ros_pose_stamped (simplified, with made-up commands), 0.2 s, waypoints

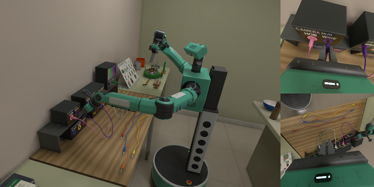R 409 92 453, 15 34 -93, 0 94 35, 5. L 736 583 174, 70 0 -71, 1 -100 1, 12. Base. Camera 168 1435 785, 20 -89 -42, -96 -26 8
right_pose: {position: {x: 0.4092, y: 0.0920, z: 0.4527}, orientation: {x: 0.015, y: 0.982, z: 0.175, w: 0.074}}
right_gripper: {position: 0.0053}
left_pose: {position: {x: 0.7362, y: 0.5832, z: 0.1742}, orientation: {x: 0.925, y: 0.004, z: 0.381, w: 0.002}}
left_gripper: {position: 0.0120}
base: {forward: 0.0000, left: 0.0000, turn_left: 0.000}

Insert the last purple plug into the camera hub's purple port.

right_pose: {position: {x: 0.4093, y: 0.0918, z: 0.4526}, orientation: {x: 0.015, y: 0.982, z: 0.175, w: 0.074}}
right_gripper: {position: 0.0077}
left_pose: {position: {x: 0.7521, y: 0.5822, z: 0.1746}, orientation: {x: 0.921, y: 0.003, z: 0.389, w: -0.002}}
left_gripper: {position: 0.0000}
base: {forward: -0.0001, left: 0.0000, turn_left: 0.001}
